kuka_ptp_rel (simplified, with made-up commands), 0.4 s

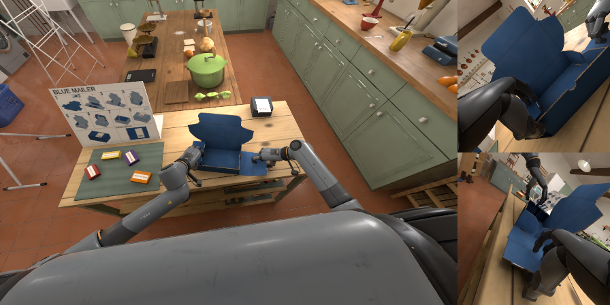R joints -6 32 -10 98 78 -60 -70, 450 -222 788, 10 23 -97, 41 88 25, 27, tips 17 16 107, 27 76 109, 6 44 75, -13 40 67. L joints 2 42 -53 112 -17 -42 52, 473 86 855, 26 -2 -96, -87 42 -25, 47, tips 16 -15 124, 26 -78 125, 6 -79 125, -15 -79 121. Torso joints 753. Head -8 59. Camera 115 -10 1493, 51 -7 -85, -14 -99 0

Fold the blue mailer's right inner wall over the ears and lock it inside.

R: PTP_REL {A1 -0.97, A2 -1.57, A3 4.42, A4 -2.17, A5 9.58, A6 -1.92, A7 -8.16}
L: GRIP(44.6)
L: SET_index({index_x 0.0, index_y -0.2, index_z -1.1})
